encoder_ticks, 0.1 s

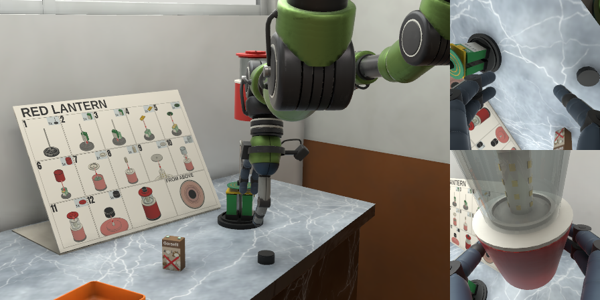R joints 29 23 59 74 -100 1, 679 -301 905, 81 50 -31, 52 -85 0, 89, tips 0 -53 146, 12 53 146, -12 53 146. L joints -39 11 78 -3 -107 6, 458 -57 749, 35 -14 -93, -76 54 -37, 78, tips 0 48 146, 12 -47 147, -12 -47 147. Torso joints 647. Base. Camera -336 787 1095, 70 -68 -21, -69 -72 0
2377,2313,2720,2895,916,2064,89,0,-53,146,12,53,146,-12,53,146,1605,2175,2930,2016,827,2115,78,0,48,146,12,-47,147,-12,-47,147,647,0,0,2048

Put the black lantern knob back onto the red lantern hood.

2377,2313,2721,2895,915,2064,74,0,-19,142,12,25,144,-12,25,145,1641,2137,2942,2228,821,2458,79,0,48,146,12,-48,147,-12,-47,147,647,0,0,2048
